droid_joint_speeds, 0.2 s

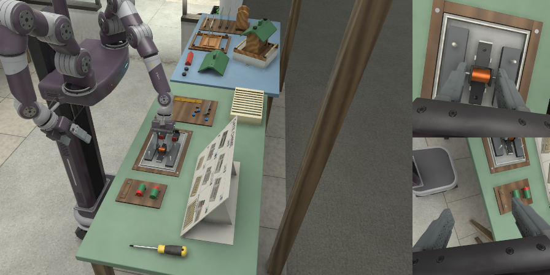R joints 98 21 24 129 35 36 -41, 111 -370 231, 40 34 -85, 92 -10 38, 94. L joints -39 41 77 32 -130 -23 -95, 368 -153 49, 0 -39 -92, -100 0 0, 48. Torso joints 879. Base. Camera 701 -1195 1074, -10 74 -66, 98 17 5

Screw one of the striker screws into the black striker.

[-0.65, 0.21, 0.10, -0.20, -1.52, -0.45, -0.75, 0.00, 0.00, 0.00, 0.00, 0.00, 0.00, 0.00, 0.00, 0.49, 0.000, 0.000, 0.000, 0.00]
